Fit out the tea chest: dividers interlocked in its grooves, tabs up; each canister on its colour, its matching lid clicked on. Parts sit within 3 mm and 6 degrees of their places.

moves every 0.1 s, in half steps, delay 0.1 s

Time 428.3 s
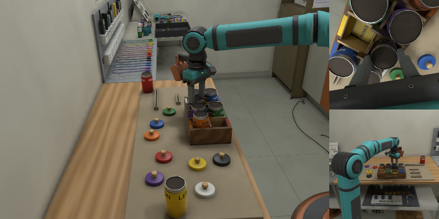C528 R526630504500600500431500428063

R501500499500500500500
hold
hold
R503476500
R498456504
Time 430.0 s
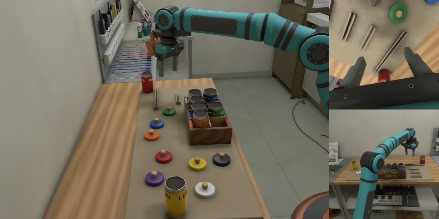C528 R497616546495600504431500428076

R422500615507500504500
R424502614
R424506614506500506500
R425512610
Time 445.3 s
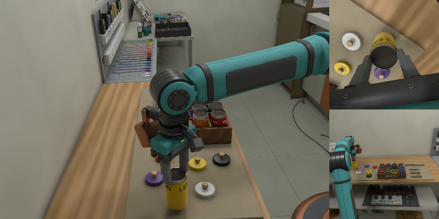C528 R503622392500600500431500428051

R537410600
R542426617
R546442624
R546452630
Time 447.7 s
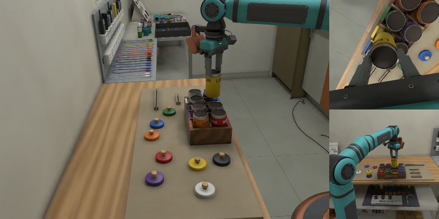C528 R541603505500600501431500428051

hold
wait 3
R502498496
hold
hold
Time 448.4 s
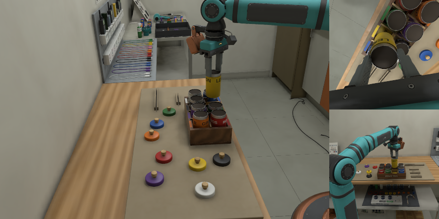C528 R541603505500600501431500428051

hold
hold
R501510499
R500524500
R500536500
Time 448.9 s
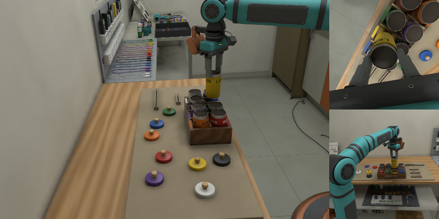C528 R541605504500600501431500428051

R500540500
R501544499
R504552499
R501558499
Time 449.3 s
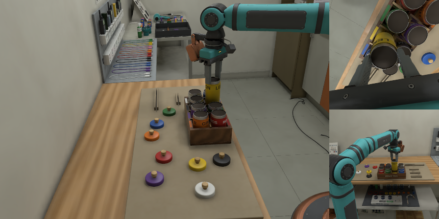C528 R541612505500600501431500428051

R503564500
R501564499
R501564499
R501552499
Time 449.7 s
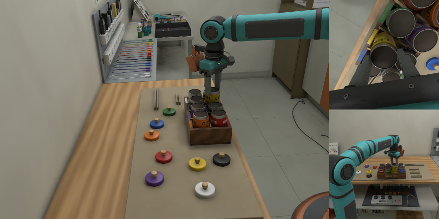C528 R541624505500600501431500428051

R501540499
R503524500
R501514499500500500512
hold
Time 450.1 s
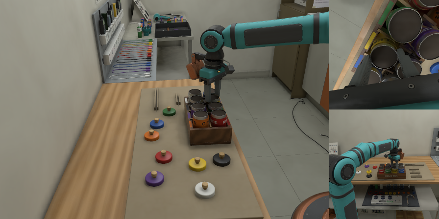C528 R541629505500600501431500428058

hold
hold
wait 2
R503478500
R499456501
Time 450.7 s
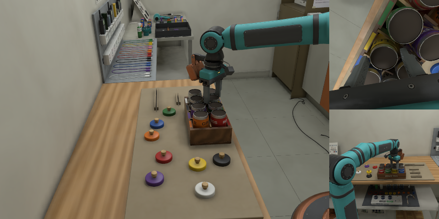C528 R541630505500600501431500428063

R479432509
R453420520500500500479
R423434535
R400454546
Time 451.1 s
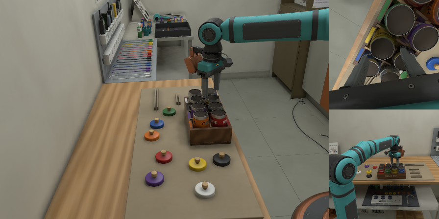C528 R538621506500600501431500428055

R384478552
R378496555
R380518554
R384538552
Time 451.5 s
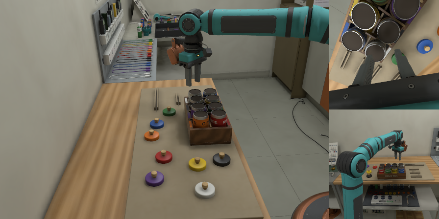C528 R520616514500600500431501427042

R398564547
R416584539
R441594525
R464592515500500503500
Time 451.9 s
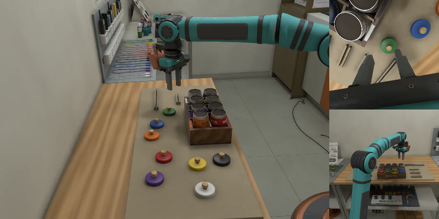C528 R501627523501600500431501427042

R483574505
R494552503
hold
R500512500
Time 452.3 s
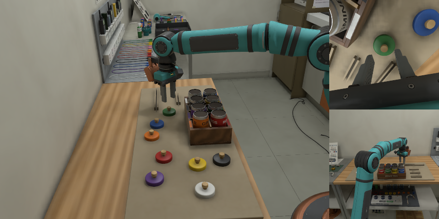C528 R498639524500600500431500427042

hold
hold
hold
hold
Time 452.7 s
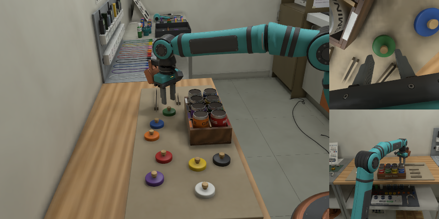C528 R498640524500600500431500427042

R501510499
R501524499
R501540499
R501548499
R501542499
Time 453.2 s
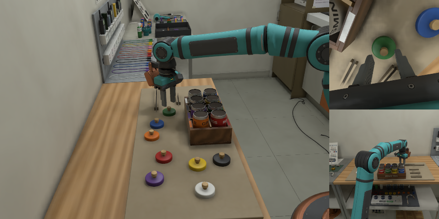C528 R498643524500600500431500427042

R501532499
R501516499
hold
hold
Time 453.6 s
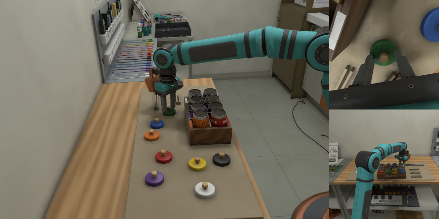C528 R498650524500600500431500427042

R501498499500500500460
R501498499500500500460
R501498499500500500470
hold
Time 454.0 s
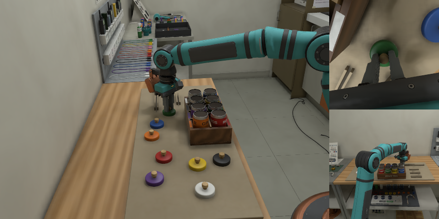C528 R498650524500600500431500427017

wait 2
R501478499
R503456497
R504420496
R509394495
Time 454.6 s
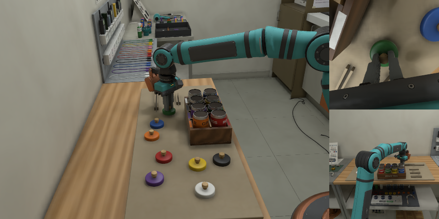C528 R498646524500600500431500427016

R520378484
R536378471
R558392453
R575412440
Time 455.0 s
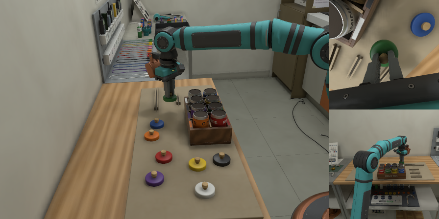C528 R501628521499600500431500428016

R589436429
R597454422
R603472416
R604484415
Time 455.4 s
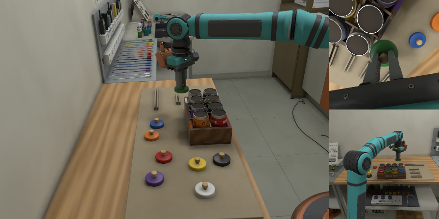C528 R515617510499600500431500428016

R607494415
R605500416
R594508425
R581516437
